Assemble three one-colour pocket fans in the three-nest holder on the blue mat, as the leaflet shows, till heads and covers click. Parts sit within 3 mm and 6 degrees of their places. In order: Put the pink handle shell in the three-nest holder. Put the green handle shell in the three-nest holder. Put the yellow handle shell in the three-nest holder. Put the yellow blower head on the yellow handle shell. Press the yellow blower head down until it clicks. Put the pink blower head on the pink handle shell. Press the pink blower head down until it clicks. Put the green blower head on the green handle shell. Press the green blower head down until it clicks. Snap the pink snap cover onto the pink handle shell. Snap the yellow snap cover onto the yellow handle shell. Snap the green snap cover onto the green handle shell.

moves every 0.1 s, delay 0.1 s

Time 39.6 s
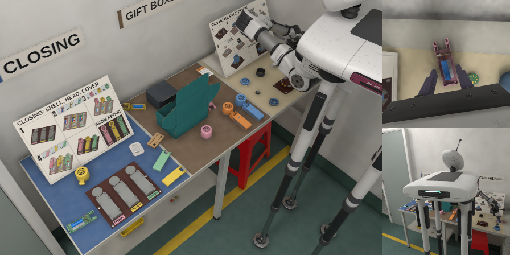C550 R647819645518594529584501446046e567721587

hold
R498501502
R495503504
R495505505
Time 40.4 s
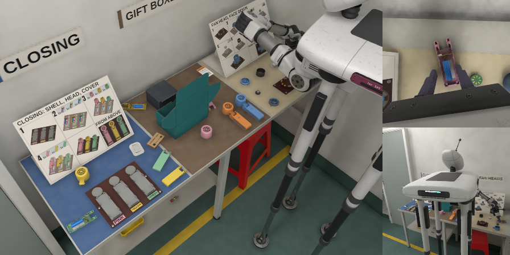C550 R646819646519594529584499446046e566723587

hold
R497508503501499502462
hold
hold
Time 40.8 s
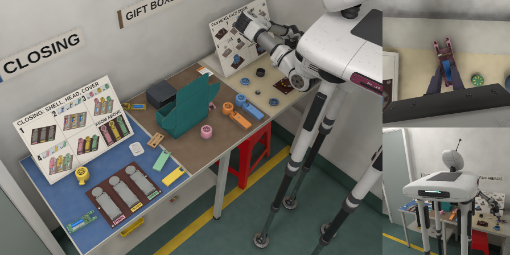C550 R646820647519594529585500447022e567723587

hold
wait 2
R503505498500501500524
R507504496
R506496493
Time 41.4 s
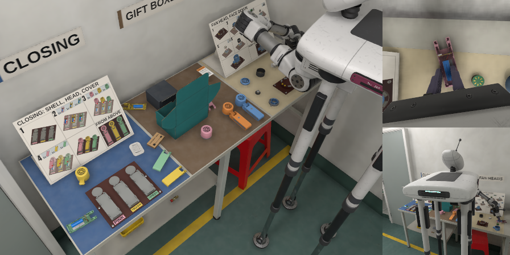C550 R646820647518594530585501447022e567723587

R502486492
R497474494e495479492
R496468492500500500519e494476490
R495466492e493476488
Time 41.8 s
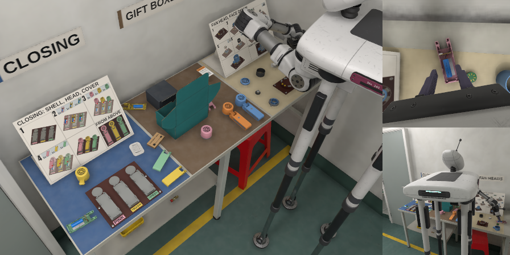C550 R647814644518594529584500446046e566719586

R496468492e492478487
R496474493e495482489
R498481495
R499490497
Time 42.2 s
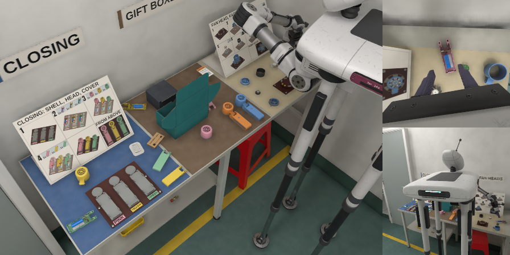C550 R645801640518594530584501446056e563709581

hold
R500500500
hold
R501501501
R504504502500498500500
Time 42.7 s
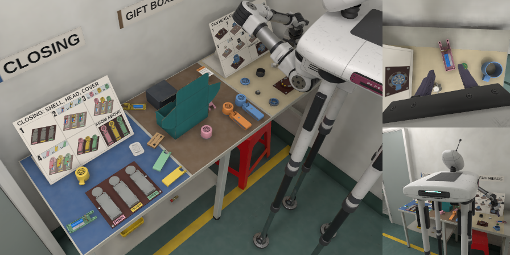C550 R645798640518594529584501446056e562708580

R508507504499497500500
R508510505
R504512505500499500500
R502508502
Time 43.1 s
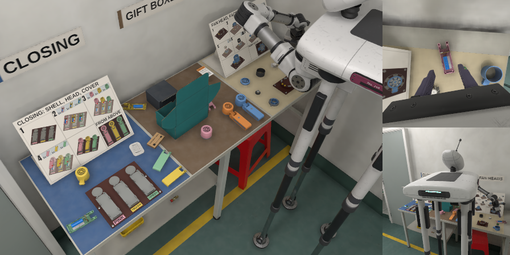C550 R647801641517594529586500448056e565710582

hold
R500500500
hold
R500502501500500500488
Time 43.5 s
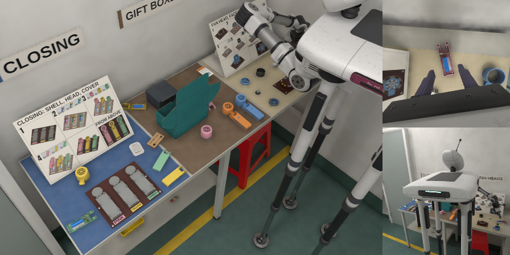C550 R648803642517594529586500449056e565712583

R502511505
R504521509e508512510
R505528511e509518512
R506528512500499499500e510520512
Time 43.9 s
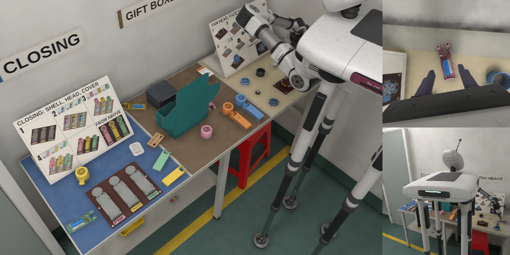C550 R649809644517594529586500449056e567715586

R505526510
R504522508
R504517506501500500500
R503515504
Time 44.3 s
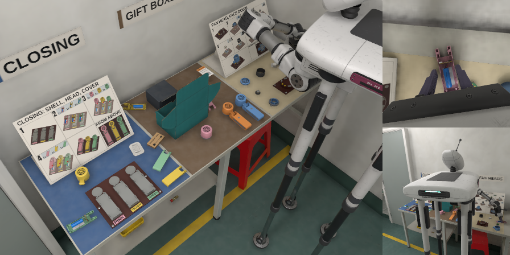C550 R651820648518594529586499450044e571723590

R501509503
R500502501
hold
hold
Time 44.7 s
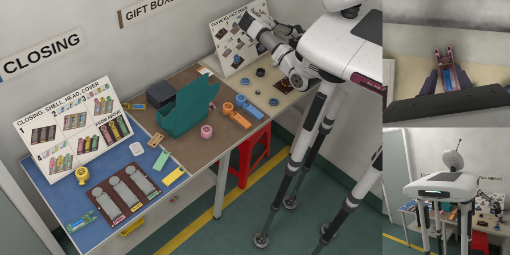C550 R651821649518594530586500450044e571724591

hold
hold
R500497499
R499495498
R499496498
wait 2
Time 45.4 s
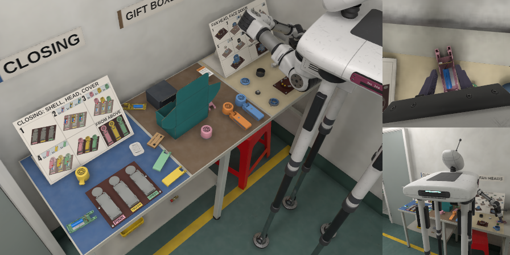C550 R651819648518594530586500450044e571723590

hold
R501502500
R502504499500501501460
R501503499499501501460
R500501500500501500460
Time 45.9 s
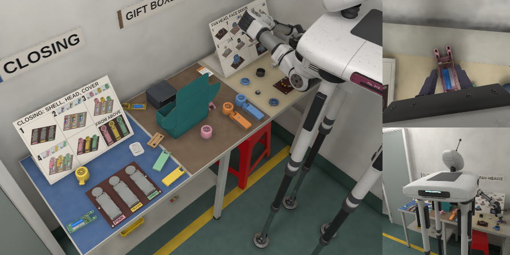C550 R651820648517594530586500449044e571724590

hold
R500500500500500500500
R501500500500500500490
R501500500500500500490
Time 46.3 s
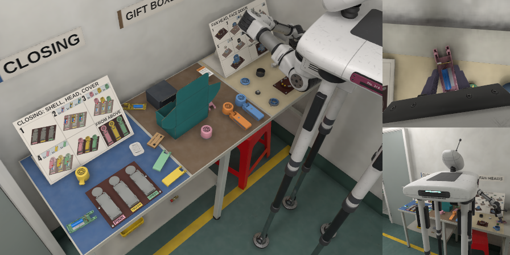C550 R651820648518594529586500449037e571724590

R500500500500500500490
hold
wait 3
R499487499500499500500
R496474496500498500500
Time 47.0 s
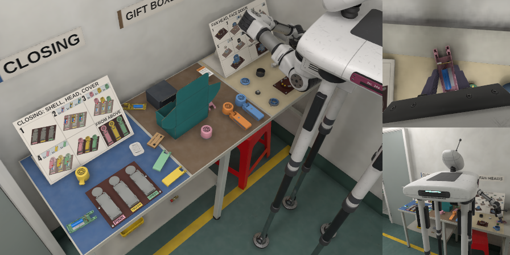C550 R651820648518594529586500448037e571724590

R488462490499496501500e490470487
R481455485499494502500e487463481
R476452481499493502500e480467474
R473453477499492502500e473482470
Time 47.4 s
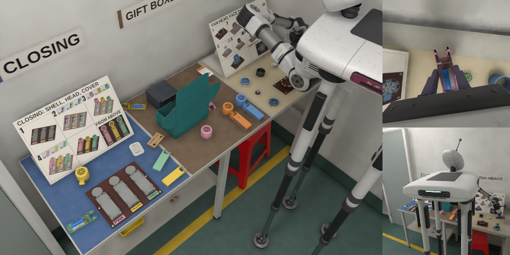C550 R647805644515594530589501453037e567713585

R472453476499491503500e469494469
R471453476499491503500e470498468
R471454476499491502500e473497467
R471454476499491501500e475501468
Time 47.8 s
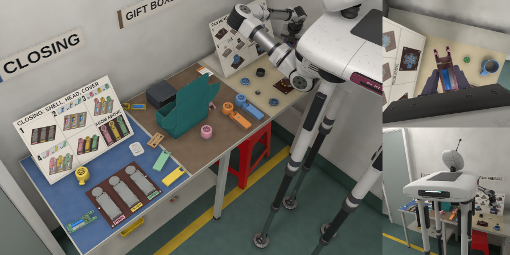C550 R635785634508595531593504465037e555708572

R471454476499490501500e479495467
R471454476499490501500e483490466
R471454476499491502500e483498469
R471453476499491501500e485498469
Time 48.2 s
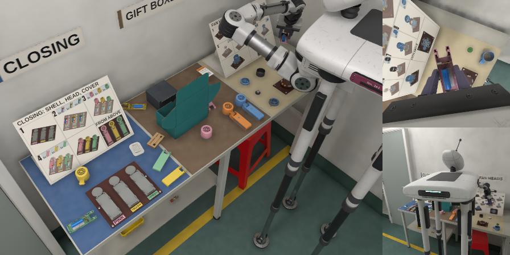C550 R622765624502595531597505478037e545705557

R470454476499491500500e488491465
R471454475499491500500e492485464
R473455476499492500500e494486465
R474458478499492500500
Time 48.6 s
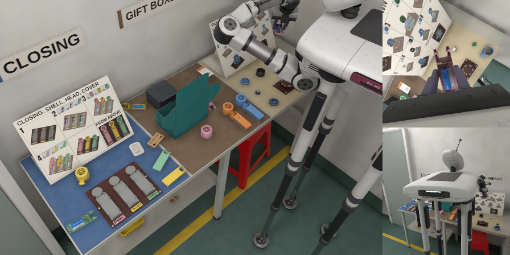C550 R610746614497595530599506491037e540702542

R479467483499493500500
R486477488499495500500
R492488494
hold
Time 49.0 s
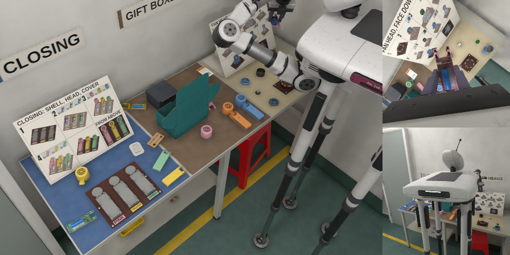C550 R601731606495596529600506500037e538699532

hold
hold
hold
B500503500
B500506500
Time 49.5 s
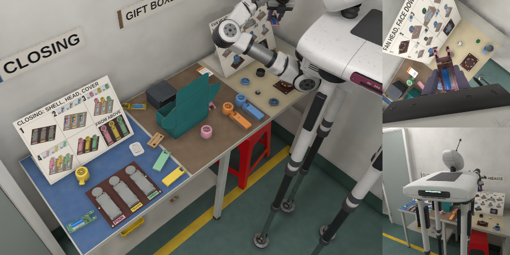C550 R600730605494596528600506501037e538699531

B499510500
B499513500
R500499500 B499516500
B499519499
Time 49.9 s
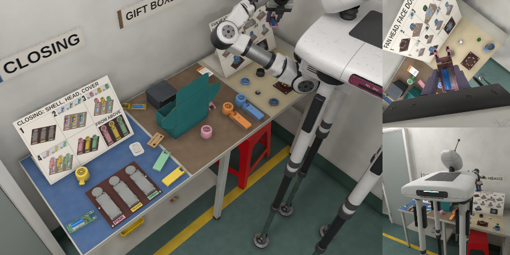C550 R598730602494596528600506501037e536699528

R500500500 B499522499
B499525500
B498528500
B498530499
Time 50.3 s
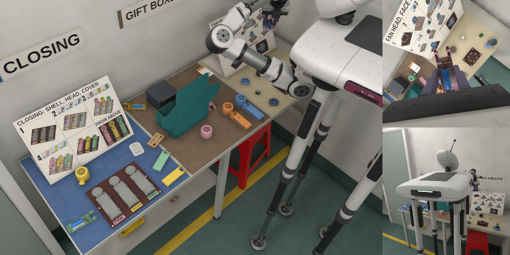C550 R593730595494596528600506501037e530699521

B498533499
B498535500
B498537500
B498538499
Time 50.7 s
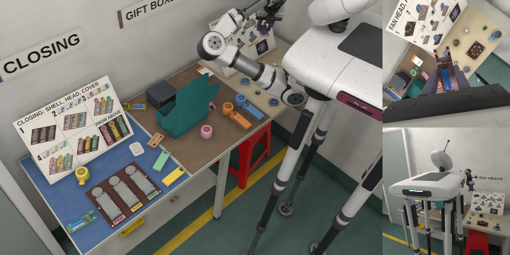C550 R585730584494596528600506501037e522699510

B498540499
B498542499
B498543499
B497544499
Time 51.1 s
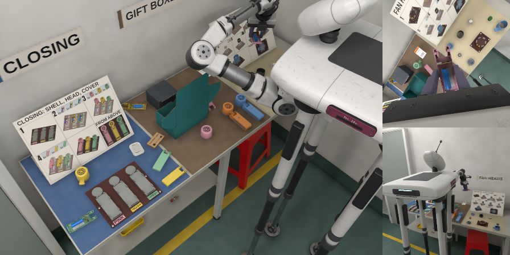C550 R574730571494596528600506500037e511699497

B497545500
B497546500
B498546499
B498545499
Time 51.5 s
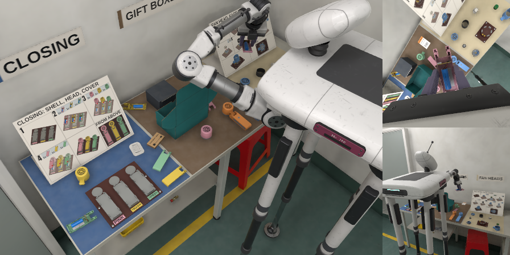C550 R563730556494596529600506500037e500699482

B498545499
B497545499
B497544499
B497543500
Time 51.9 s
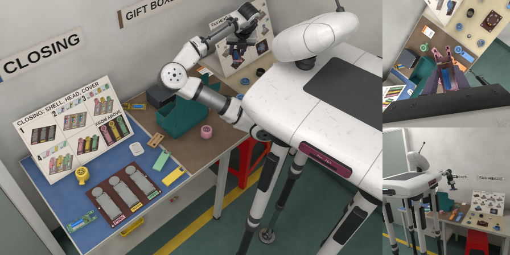C550 R551730540495596529600506500037e488699467

B498542500
B498541499
B498540499
B498538499
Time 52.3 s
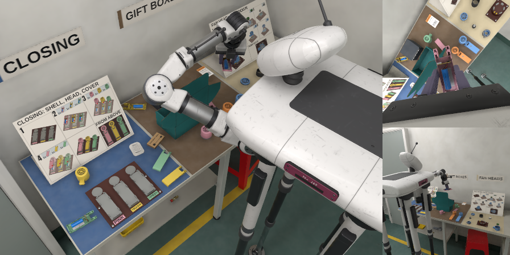C550 R540730526495596529600506500037e477699453

B498535500
B498533500
B498531499
B498529499
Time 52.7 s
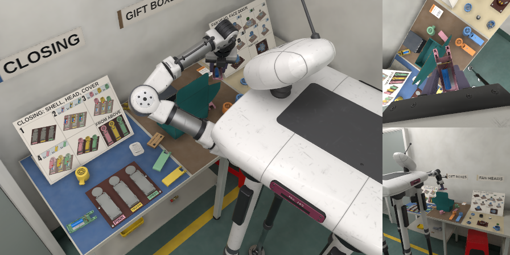C550 R530730514495596529600506500037e467699441

B499526500
B499523500
B499520500
B499517499
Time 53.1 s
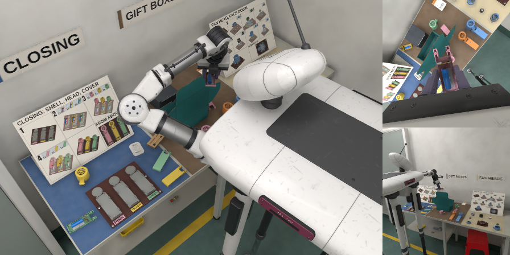C550 R523730505495596529600506499037e460699432

B499513500
B499510500
B500507500
B500504500
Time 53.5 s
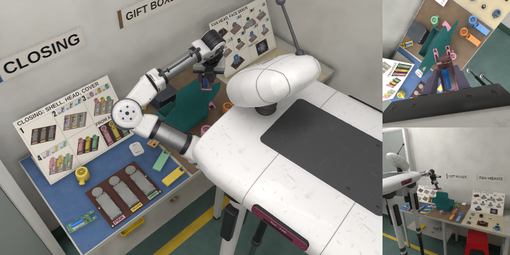C550 R520730500495596529600506499037e456699427

hold
hold
hold
hold
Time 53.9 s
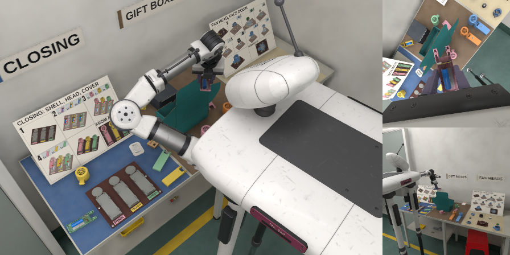C550 R519730500495596529600506499037e456699426

hold
R491505491499498500500
R480510481499496501500
R469515472498494501500e488516462
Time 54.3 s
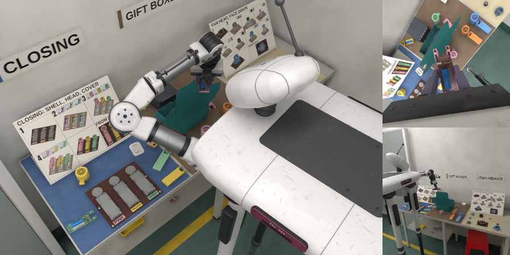C550 R517732497494596528600506501037e455699425

R462519465497492502500e489518452
R458521461497491502500e491523447
R456522460497491502500e496522441
R456522460497491502500e506511434
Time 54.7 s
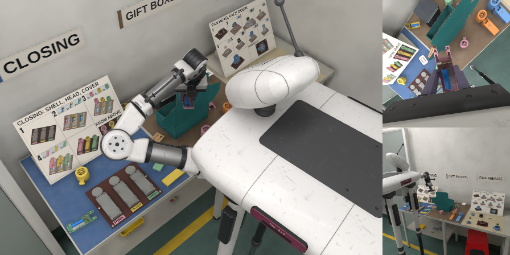C550 R500740482489596524599508513037e450708406

R457522460497491503500e511510435
R457522460498491503500e513520441
R457523460498491502500e515527446
R457524461498491502500e518529449
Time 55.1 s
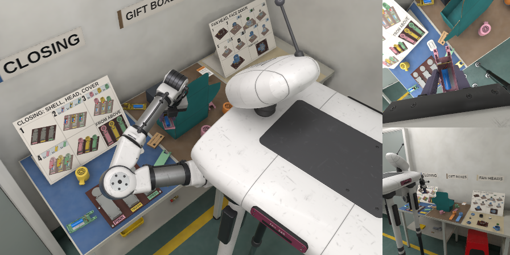C550 R481750465483597519596512525037e453716378

R458525461498491503500e521530452
R459526462499491503500e524533454
R459528463500491502500e528531457
R459530463501491501500
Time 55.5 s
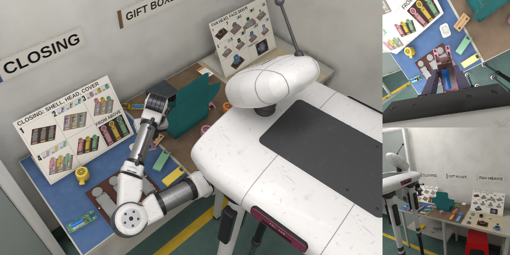C550 R463761449478596515591515538037e462729357

R460532464502491501500
R462534466503492501500
R463536467503492500500e533530474
R465539469504492499500e532529479
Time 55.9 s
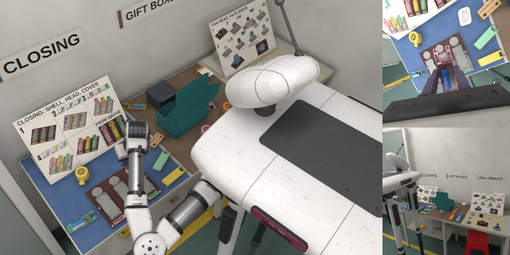C550 R446775434475596516586514549037e476744342

R467542471506492499500e532532484
R470544474506493498500
R472544475506493498500
R474543478506494498500e519505491
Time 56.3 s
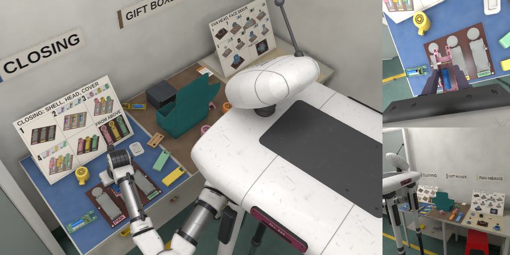C550 R432793422477595521580507559037e490757334

R477541481505495498500e509470486
R484534486504496498500e501461489
R491526491e499475495
R496514496501499500500e499490499
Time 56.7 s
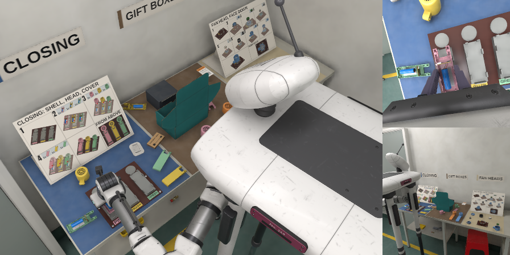C550 R424809415478594526576500565037e494752330

Re499496500
hold
hold
R502504503
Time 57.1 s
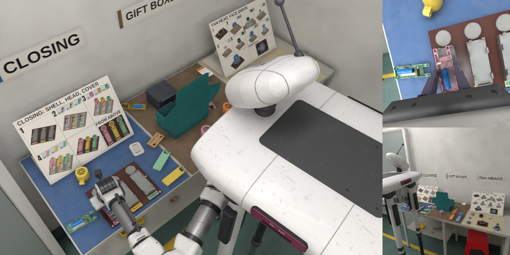C550 R424812414478594526576500565037e494749330

R504509505
R503510505499499500500
R501508502
R501507501
